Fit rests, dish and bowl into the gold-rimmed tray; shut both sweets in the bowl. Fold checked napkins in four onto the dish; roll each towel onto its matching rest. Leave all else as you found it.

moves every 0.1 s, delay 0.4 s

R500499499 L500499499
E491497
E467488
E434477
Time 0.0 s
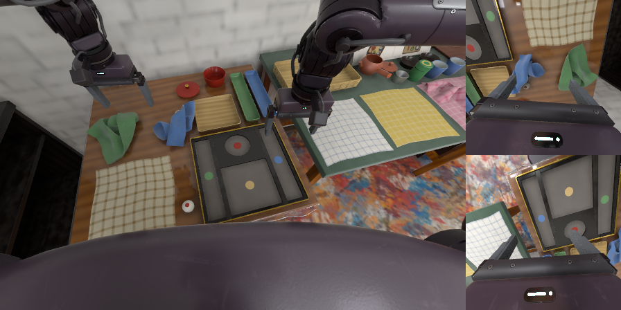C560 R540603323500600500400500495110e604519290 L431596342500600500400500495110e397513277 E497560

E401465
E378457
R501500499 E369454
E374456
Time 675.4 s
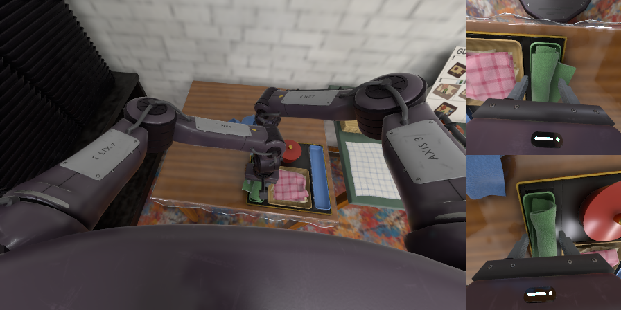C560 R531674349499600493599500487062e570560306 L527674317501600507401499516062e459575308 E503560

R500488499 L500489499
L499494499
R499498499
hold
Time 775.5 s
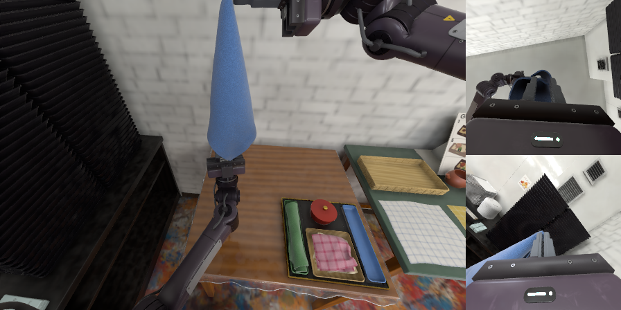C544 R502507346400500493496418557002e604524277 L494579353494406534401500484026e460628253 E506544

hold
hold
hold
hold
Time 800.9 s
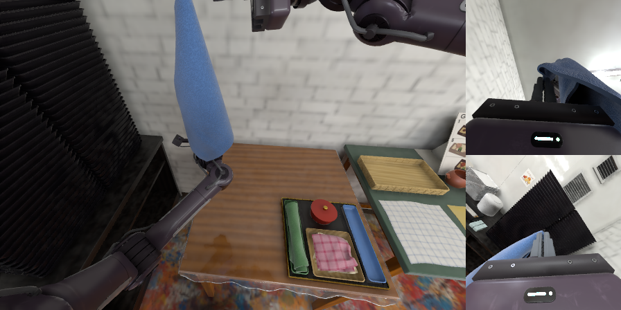C544 R487505337400506496492417555002e601515273 L483549353502400500512500401003e445617283 E506544

R512509495501500497500 L496502498504488509500
R511509495501501497500 L496503498504488509500
R512509495501501497500 L496503497504487509500
R512509494501501497500 L496502497504487509500
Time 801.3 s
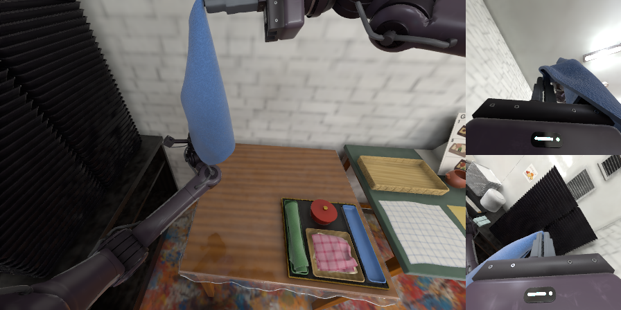C544 R492509335401510498490416553002e604514269 L481551353515401497531508405003e437615284 E506544

R512510495501501497500 L496502497504489510500
R511512496501501497500 L497502495504491510500
R507507497501500498500 L498501496503495507500
hold
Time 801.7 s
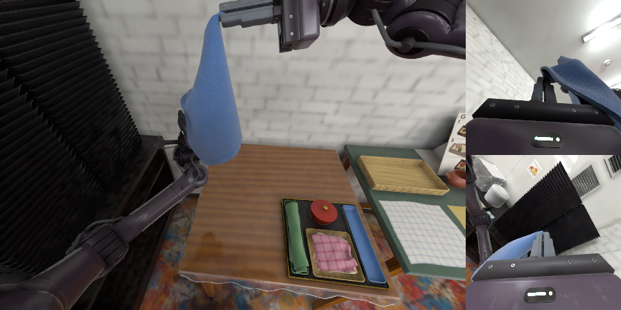C544 R498513334401515499487416552002e608514265 L480552353529404495546519413003e426611285 E506544

L500500499
R500500499
hold
hold
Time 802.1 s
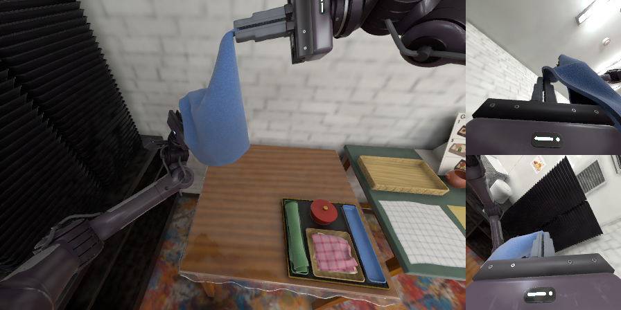C544 R502518332402518500485416551002e611515261 L479553352542409495554530421003e415606285 E506544

R500499498 L501499498
L501498498
L501498498
hold
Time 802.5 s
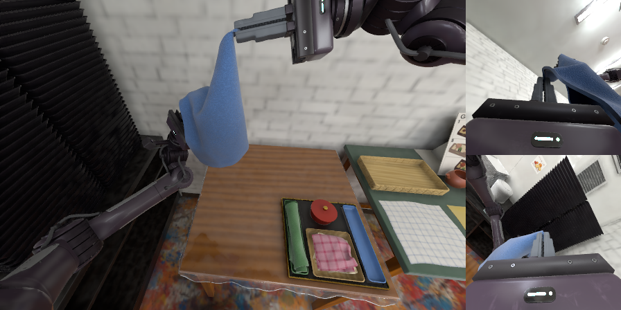C544 R502518333402518500484416551002e611515261 L479553352543410495554530421003e415606285 E506544

hold
hold
hold
hold
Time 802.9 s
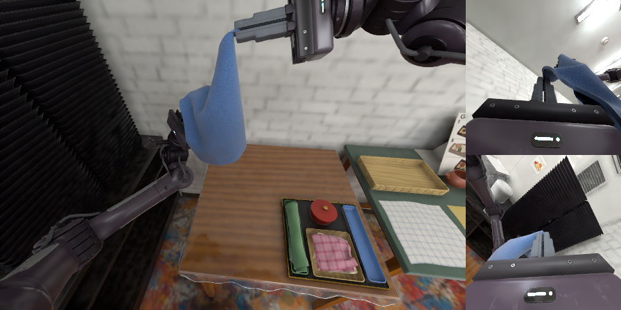C544 R502518332402518500484416551002e611515261 L479553352543410495554530421003e415606285 E506544

hold
hold
hold
hold
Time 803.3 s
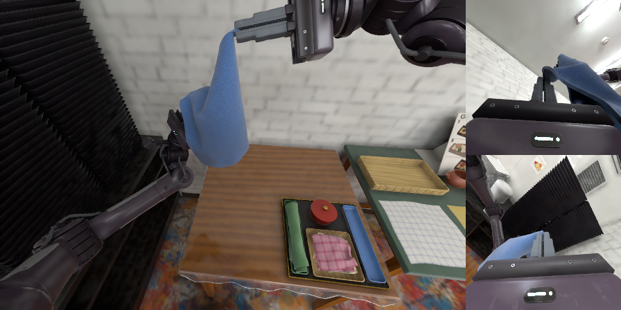C544 R502518333402518500484416551002e611515261 L479553352543410495554530421003e415606285 E506544

hold
hold
hold
hold
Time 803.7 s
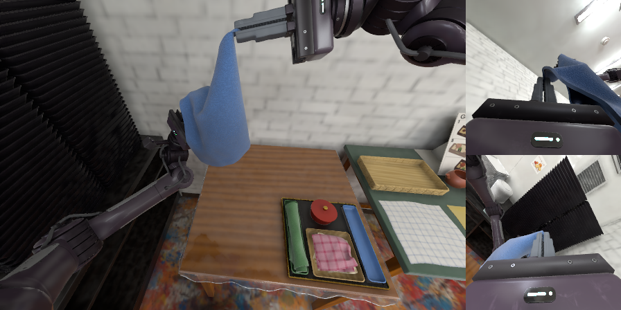C544 R502518333402518500484416551002e611515261 L479553352543410495554530421003e415606285 E506544

hold
hold
hold
hold
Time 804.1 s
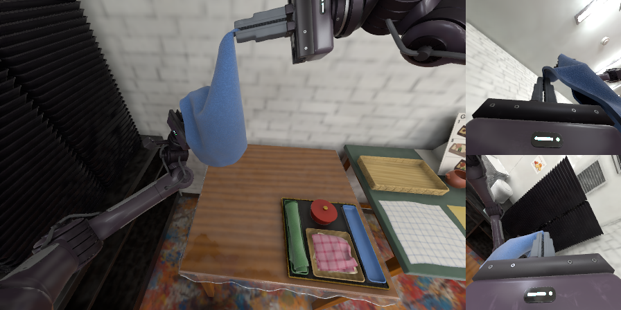C544 R502518333402518500484416551002e611515261 L479553352543410495554530421003e415606285 E506544

hold
hold
hold
hold
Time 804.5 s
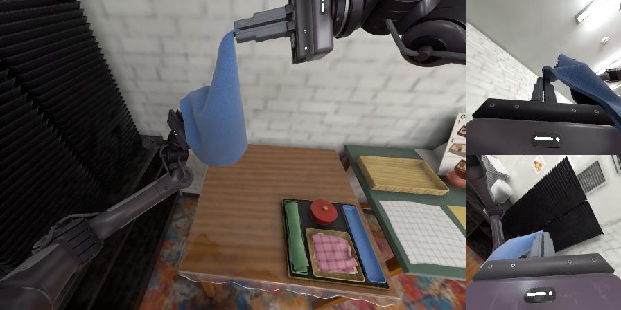C544 R502518333402518500484416551002e611515261 L479553352543410495554530421003e415606285 E506544

hold
hold
hold
hold
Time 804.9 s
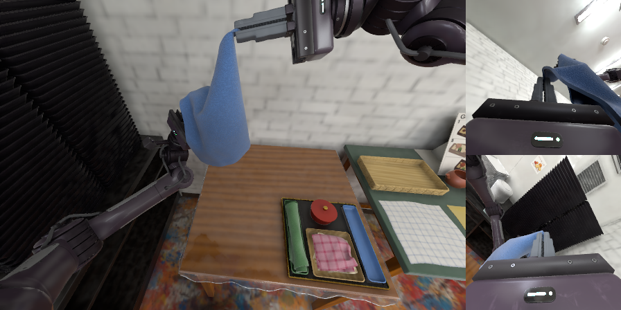C544 R502518333402518500484416551002e611515261 L479553352543410495554530421003e415606285 E506544

hold
hold
hold
hold
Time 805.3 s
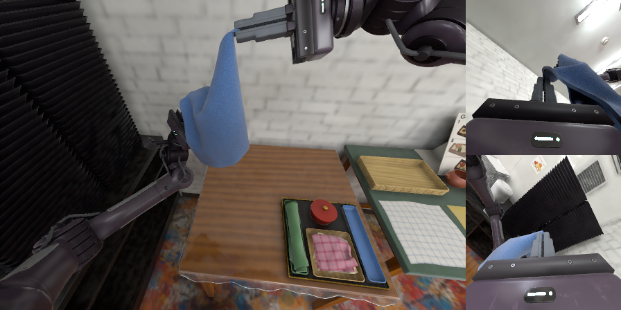C544 R502518333402518500484416551002e611515261 L479553352543410495554530421003e415606285 E506544

hold
hold
hold
R506506498501501499500 L498502496503497506500
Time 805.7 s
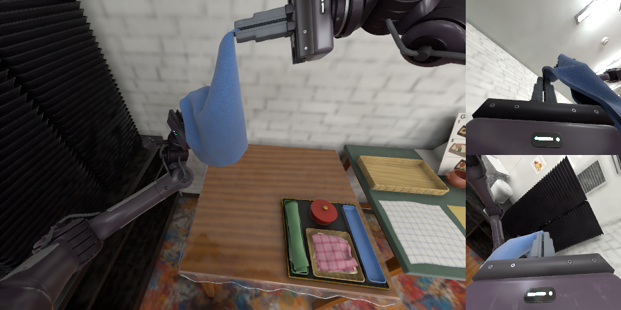C544 R502518333402518500484416551002e611515261 L479553352543410495554530421003e415606285 E506544

R513513497501501497500 L497504493505495512500
R515516496501501497500e508507494 L496503492506495514500
R514516496502501497500e508508494 L496503492506495514500
R515517497502501497500e508508495 L496504492506494514500
